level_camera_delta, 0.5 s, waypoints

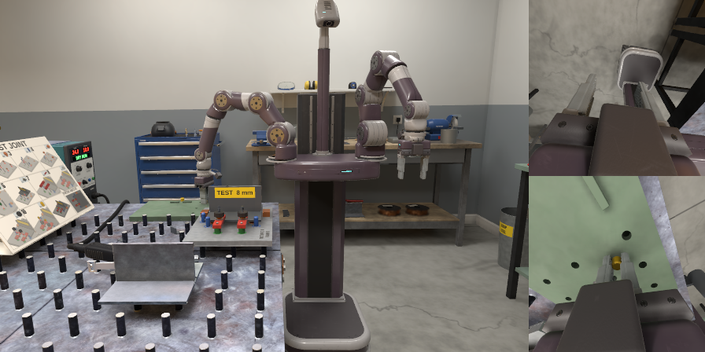R -288 443 1644, -1 100 0, 37 0 93, 16. L 511 249 1227, 0 100 1, -100 0 6, 65. Base. Camera 481, 0 19 98, 100 2 0

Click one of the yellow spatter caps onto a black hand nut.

R540398337500499500492 L500500500500500500500 B500500500
